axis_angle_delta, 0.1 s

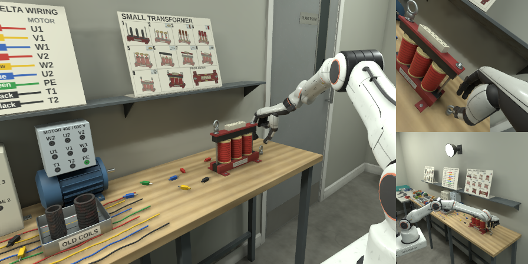R 790 -334 933, 20 9 -97, 90 39 22, 32, tips 22 40 177, 34 93 178, 9 93 178, -14 57 94, -30 56 85. Camera -58 477 1300, 84 -47 -27, -49 -87 -4

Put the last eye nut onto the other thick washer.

position: 0.0 0.0 -1.1; rotation: 0.09 0.10 -0.99 0.5; gripper: 2.9; thumb: 0.0 0.3 0.0; index: 0.0 -0.3 0.0; middle: 0.0 -0.3 0.0; ring: 0.0 0.0 0.0; little: 0.0 0.0 -0.1
